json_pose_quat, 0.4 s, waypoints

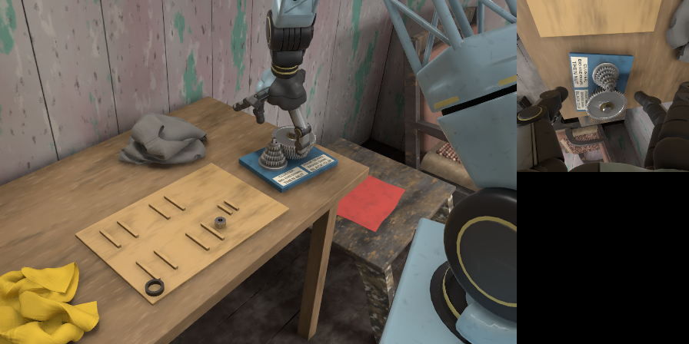R 549 -504 895, 8 -19 -98, 92 -36 15, 119, tips 0 -75 176, 30 124 157, 0 68 178, -30 125 157. Camera 170 457 1483, 33 -75 -57, -90 -44 5
{"arm": {"position": [0.549, -0.504, 0.895], "rotation": [0.104, 0.826, 0.554, -0.019], "gripper": 0.119, "thumb": [0.000, -0.075, 0.176], "index": [0.030, 0.124, 0.157], "middle": [0.000, 0.068, 0.178], "ring": [-0.030, 0.125, 0.157]}}

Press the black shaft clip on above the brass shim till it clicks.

{"arm": {"position": [0.556, -0.429, 0.892], "rotation": [0.203, 0.806, 0.555, -0.039], "gripper": 0.091, "thumb": [0.000, -0.063, 0.176], "index": [0.030, 0.124, 0.158], "middle": [0.000, 0.049, 0.178], "ring": [-0.030, 0.124, 0.158]}}
